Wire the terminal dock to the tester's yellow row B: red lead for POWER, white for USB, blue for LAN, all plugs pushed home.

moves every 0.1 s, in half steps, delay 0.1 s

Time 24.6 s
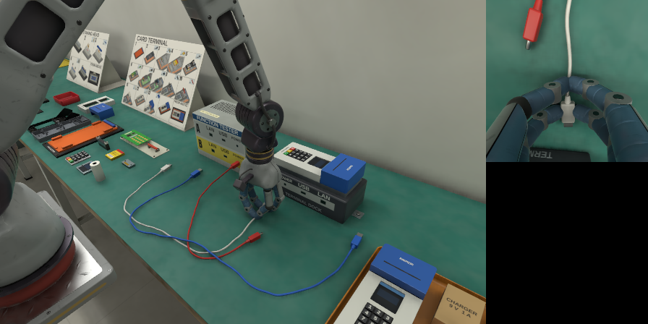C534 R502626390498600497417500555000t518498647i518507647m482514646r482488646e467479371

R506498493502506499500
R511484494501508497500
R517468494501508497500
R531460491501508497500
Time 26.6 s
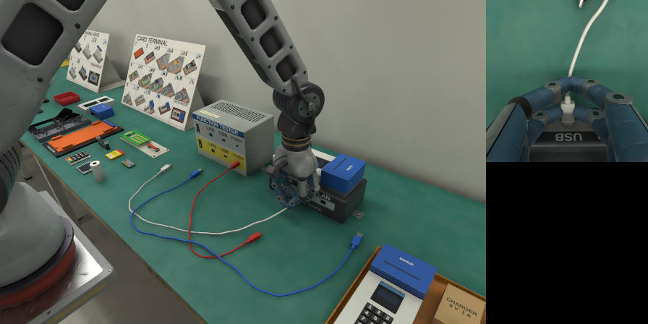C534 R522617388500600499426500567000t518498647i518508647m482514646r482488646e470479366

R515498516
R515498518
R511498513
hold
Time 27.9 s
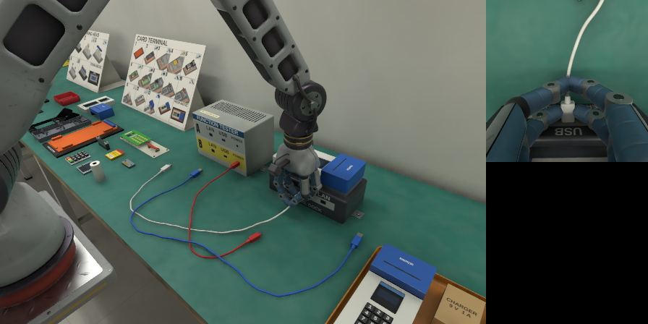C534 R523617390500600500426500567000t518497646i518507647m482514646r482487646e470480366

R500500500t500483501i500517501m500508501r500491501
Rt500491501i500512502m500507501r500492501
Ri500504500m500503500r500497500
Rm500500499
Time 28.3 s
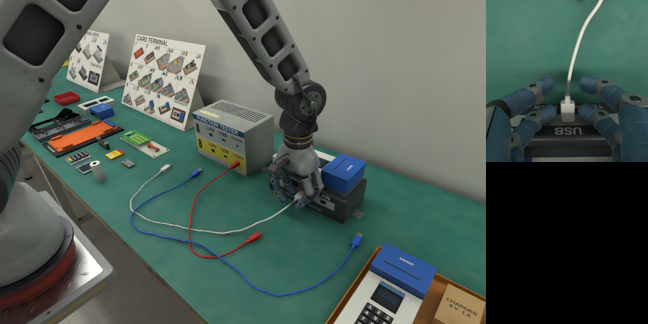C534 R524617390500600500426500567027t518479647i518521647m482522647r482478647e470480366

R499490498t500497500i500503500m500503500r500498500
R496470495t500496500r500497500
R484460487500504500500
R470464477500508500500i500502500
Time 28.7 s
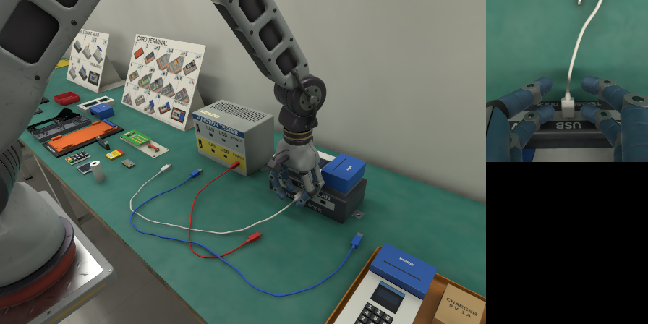C534 R523613389500600500426500567032t518476647i518524646m482524647r482476647e469478365

R452476463500512500500
R436486449500514500500
R422496442500514500500
R416502436500512500500
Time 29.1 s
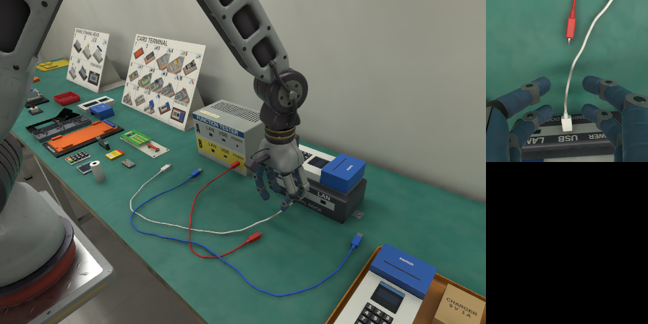C534 R514609382501600500431500573034t518475647i518525646m482525647r482475647e461470360

R418512437499512503500
R428522446499514503500
R444528459500514500500
R461524470500512500500
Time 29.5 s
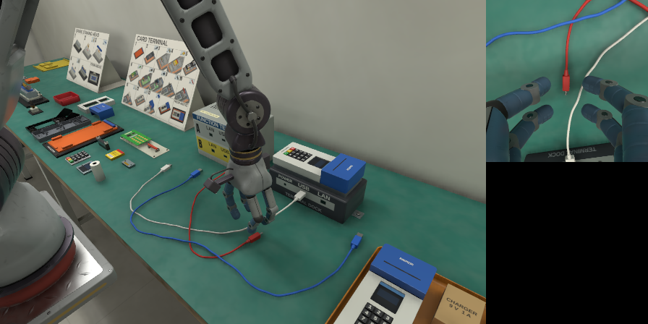C534 R495612368500600500440500580034t518475647i518525646m482525647r482475647e455465354

R477518483498510501500
R491510493
hold
R500500500
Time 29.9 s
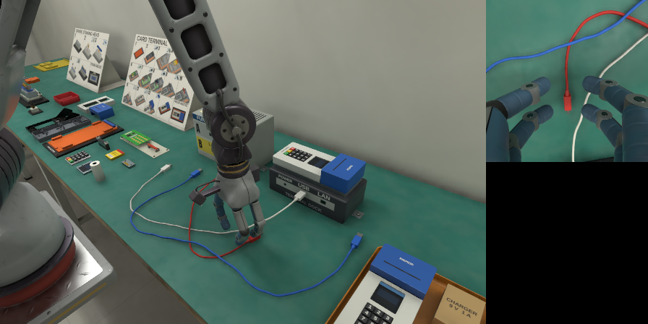C534 R491615365500600500444500583034t518475647i518525646m482525647r482475647e456465353

hold
R503508503t500504500i500497500m500496500r500503500
R511522507499498503500t500505500i500495500m500495500r500505500
R514534510t500505500
R512538508499498503500t500504499i500495499m500495499r500505499
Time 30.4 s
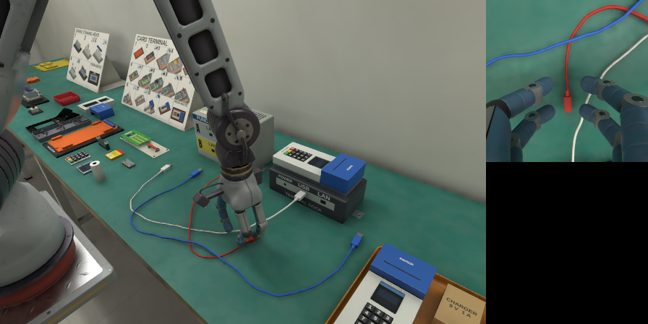C534 R492618365499600499444500583027t518479647i518522646m482521647r482478647e458467354

R508534505499498503500t500512496i500483494m500483494r500517494
R506528504499498503500t500501500i500498500m500498500r500502500
R503522501t500497502i500504502m500504502r500496502
R500520500t500494502i500508503r500492503
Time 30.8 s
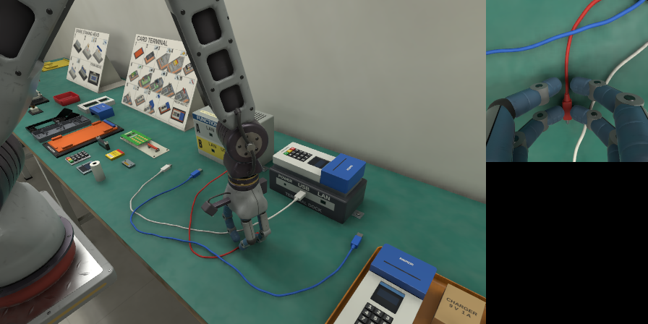C534 R494624366497600498443500582009t518487645i518512644m482511644r482489644e465472357

R500516500
hold
Rt500499500m500503501r500497501
Rm500504501
hold
Rt500503500i500497500m500499501r500501501
Rt500504500i500496500m500498501r500502501
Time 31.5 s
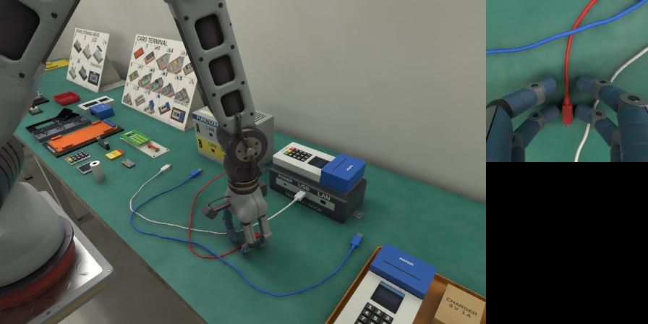C534 R494626367498600499443500582022t518481646i518519646m482517645r482483645e467474358

hold
Rt500504500i500496500m500497501r500503501
Rt500504501i500496501
Rt500504501i500496501m500496501r500504501
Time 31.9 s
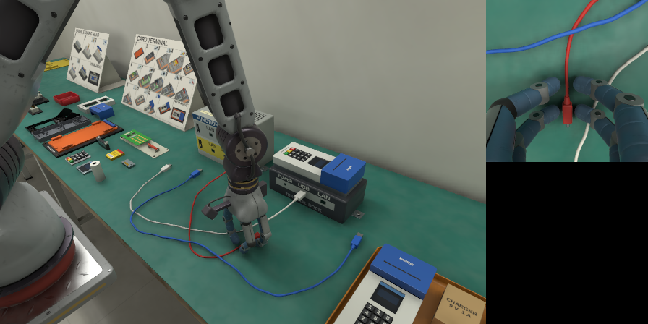C534 R494626367498600499443500582012t518486646i518514646m482516646r482483646e467474358

Rt500505500i500495500m500496500
Rt500506499i500494499m500495500r500505500
Rt500506500i500494500m500495500r500505500
Rt500505500i500495500m500495500r500505500
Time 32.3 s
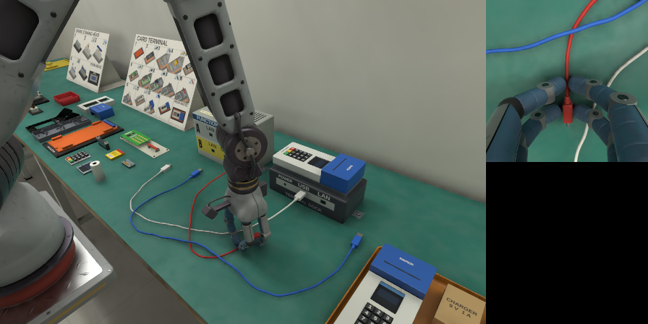C534 R494626367498600499443500582002t518492647i518510647m482514646r482484647e467474358

Rt500505500i500495500m500495500r500505500
Rt500506499i500494499m500498500r500501500
Rt500506499i500493499m500500499
Rt500504498i500496498m500497499r500503499
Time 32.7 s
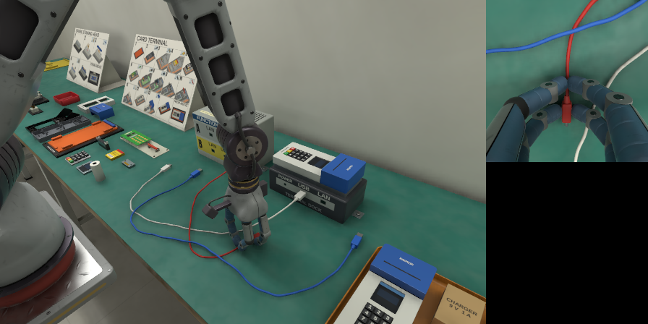C534 R494626367498600499443500582000t518494648i518508648m482512647r482486647e467474358

Rt500514492i500481490m500482492r500518492
Rt500524485i500467479m500468482r500532482
Rt500530480i500458470m500461474r500540474
Rr500539475
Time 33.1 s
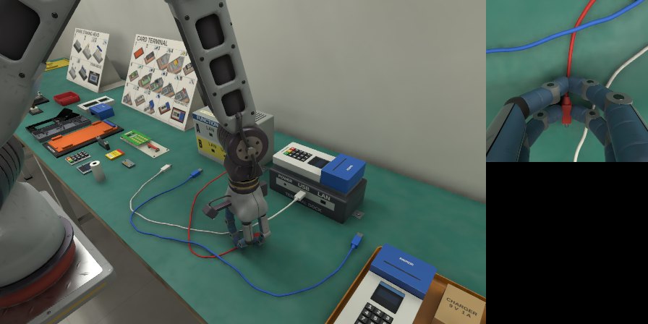C534 R494626367498600499443500582000t518497646i518506647m482510646r482488646e467474358

R500506500498498501500i500460471
R500498500500494500500
R500482500500492500500
R501460502500490500500
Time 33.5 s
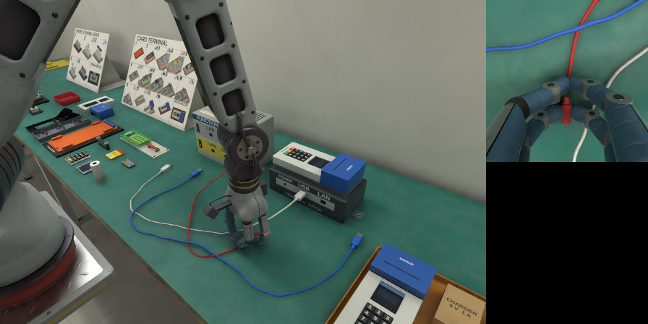C534 R494626367498600498441500581000t518498646i518507647m482510645r482488646e467474358

R504442509502490499500
R508430516502492499500
R520436535502492499500
R535458564500492500500
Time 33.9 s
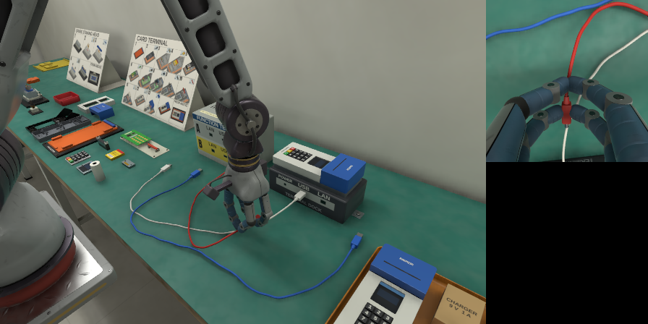C534 R495615369498600499436500577000t518497646i518507647m482510645r482488646e458467356

R545482586500492500500
R548496593501492497500
R544512582502492499500
R534528562502490499500
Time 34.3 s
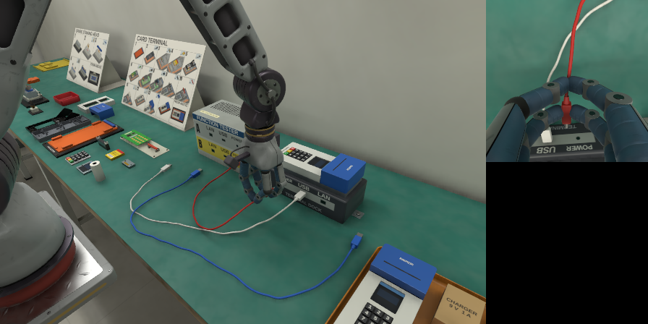C534 R503609385499600499431500573000t518497646i518507647m482510645r482488646e457468362

R523538538502490499500
R514536520501492497500
R508528510501494497500
hold
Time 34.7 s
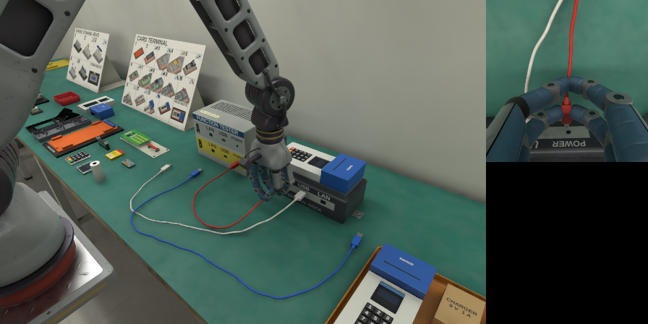C534 R509616394500600499427500568000t518497646i518507647m482510645r482488646e463475369

hold
hold
hold
R504500505500498500500
R511500511500496500500
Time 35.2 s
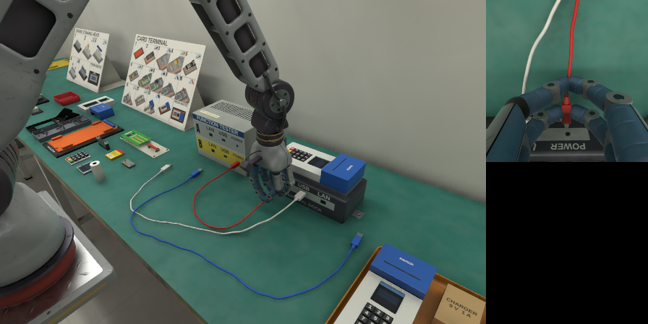C534 R509617395500600500426500567000t518497646i518507647m482510645r482488646e464476370

R511500513500496500500
R508500510
R507500508
R507500508
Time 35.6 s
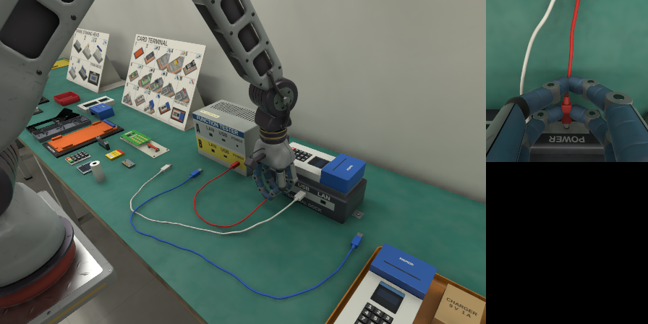C534 R511617397500600500424500565000t518497646i518507647m482510645r482488646e464477371

R511500511
R514498514
R515498518
R515498518
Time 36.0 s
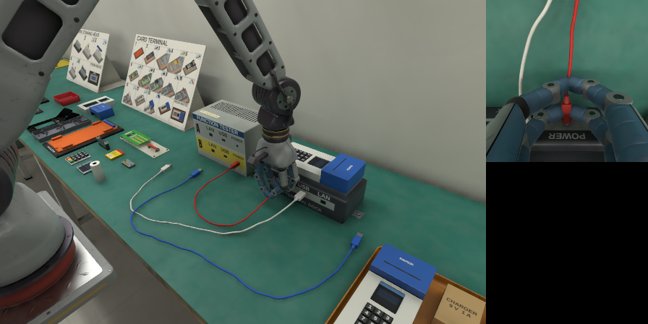C534 R512618398499600499424500565000t518497646i518507647m482510645r482488646e465478372

R516498515
hold
R506498504
R500498500
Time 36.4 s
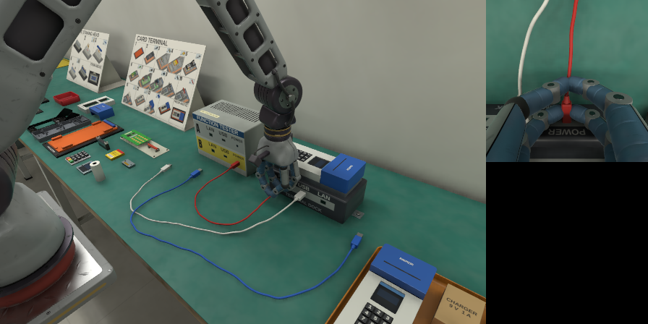C534 R513617399499600499424500565000t518497646i518507647m482510645r482488645e466478372

R500498500
R500500500
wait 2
Rt500527482i500460471m500463475r500538476
Rt500518488i500470481m500472484r500529484
Rt500499497i500492494m500492496r500510496
